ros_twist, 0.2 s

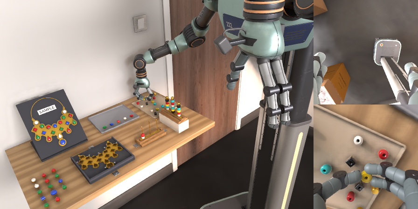R 364 -558 25, 0 0 -100, 74 -68 1, 8, tips 0 -14 129, 12 6 130, -12 14 131. L 349 383 496, 0 0 -100, 0 -100 0, 126, tips 0 75 145, 12 -74 147, -12 -74 147. Base. Camera 630 745 739, -22 -84 -49, -95 29 -8

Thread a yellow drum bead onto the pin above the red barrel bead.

right_twist: {linear: {x: 0.045, y: 0.159, z: 0.107}, angular: {x: 0.00, y: 0.01, z: 0.03}}
right_gripper: {position: 0.004}
right_thumb: {thumb_x: 0.000, thumb_y: 0.000, thumb_z: 0.000}
right_index: {index_x: 0.000, index_y: -0.005, index_z: 0.001}
right_middle: {middle_x: 0.000, middle_y: 0.000, middle_z: 0.000}
left_twist: {linear: {x: 0.000, y: 0.000, z: 0.000}, angular: {x: 0.00, y: 0.00, z: 0.00}}
left_gripper: {position: 0.126}
left_thumb: {thumb_x: 0.000, thumb_y: 0.000, thumb_z: 0.000}
left_index: {index_x: 0.000, index_y: 0.000, index_z: 0.000}
left_middle: {middle_x: 0.000, middle_y: 0.000, middle_z: 0.000}
cmd_vel: {linear: {x: 0.000, y: 0.000}, angular: {z: 0.00}}
